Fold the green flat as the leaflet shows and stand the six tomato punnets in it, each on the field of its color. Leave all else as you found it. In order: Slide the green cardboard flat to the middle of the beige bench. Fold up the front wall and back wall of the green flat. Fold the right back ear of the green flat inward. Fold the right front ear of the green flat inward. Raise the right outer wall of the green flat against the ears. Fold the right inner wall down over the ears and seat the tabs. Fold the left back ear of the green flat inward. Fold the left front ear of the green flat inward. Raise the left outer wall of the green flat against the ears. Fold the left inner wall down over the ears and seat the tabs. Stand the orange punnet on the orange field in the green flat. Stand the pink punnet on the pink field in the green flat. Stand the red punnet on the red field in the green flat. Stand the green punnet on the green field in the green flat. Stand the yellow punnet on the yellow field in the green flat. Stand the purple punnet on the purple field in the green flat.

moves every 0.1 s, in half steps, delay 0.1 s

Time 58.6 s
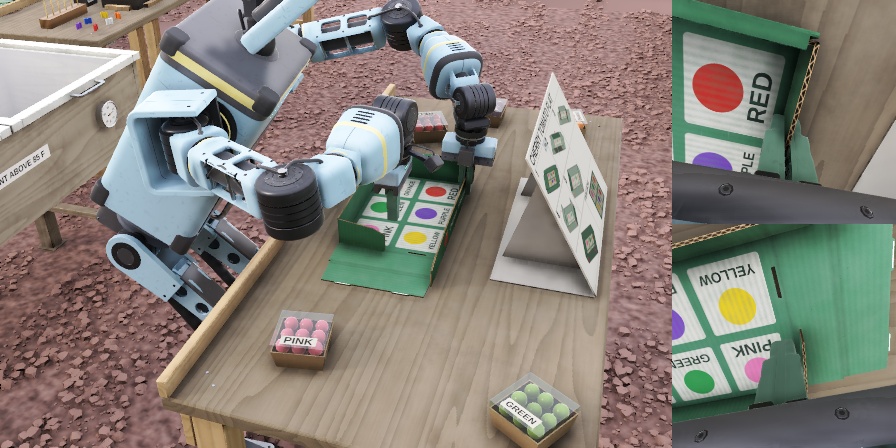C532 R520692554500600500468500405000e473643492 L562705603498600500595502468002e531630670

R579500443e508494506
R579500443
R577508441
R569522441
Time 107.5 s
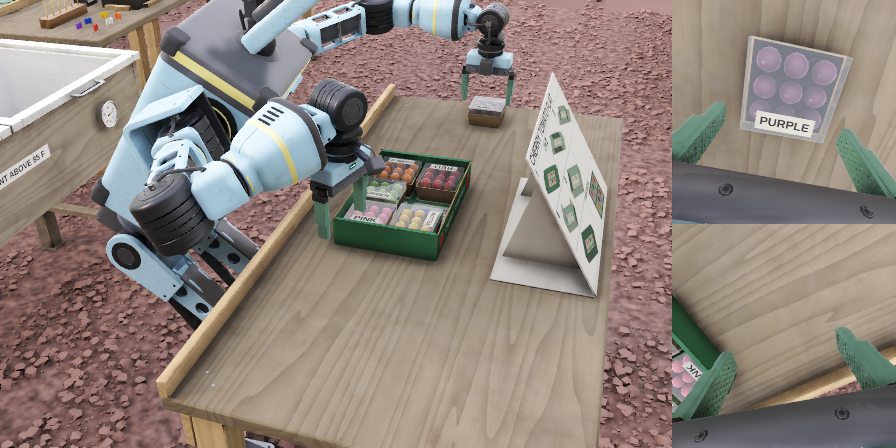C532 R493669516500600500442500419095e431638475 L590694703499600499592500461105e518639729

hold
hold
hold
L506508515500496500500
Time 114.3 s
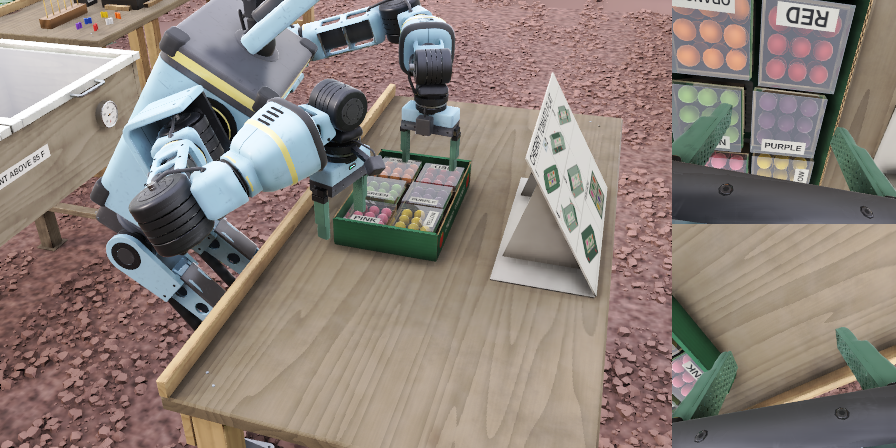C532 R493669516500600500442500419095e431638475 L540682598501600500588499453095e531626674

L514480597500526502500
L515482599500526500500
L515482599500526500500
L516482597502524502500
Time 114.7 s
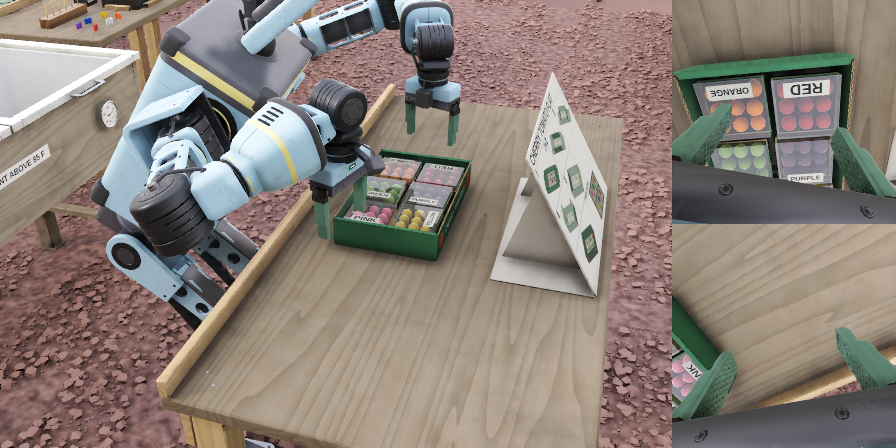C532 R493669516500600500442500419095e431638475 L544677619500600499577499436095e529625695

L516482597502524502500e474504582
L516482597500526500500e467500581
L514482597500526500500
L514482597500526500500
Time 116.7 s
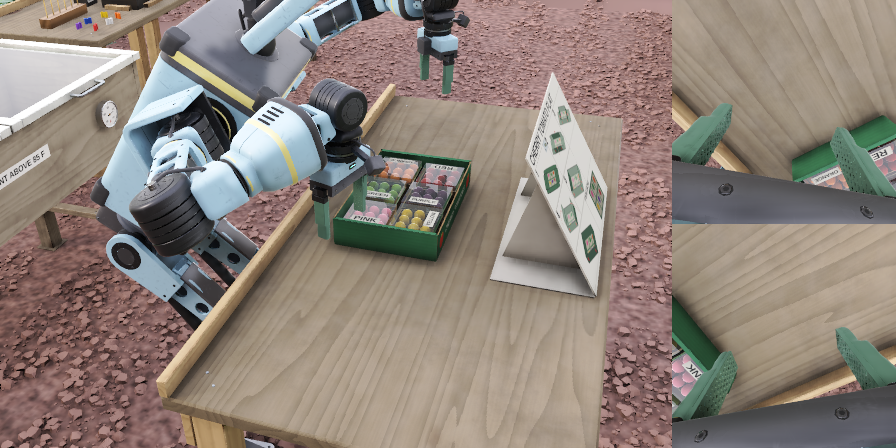C532 R493669516500600500442500419095e431638475 L551668670500600500541500409095e512631734

done
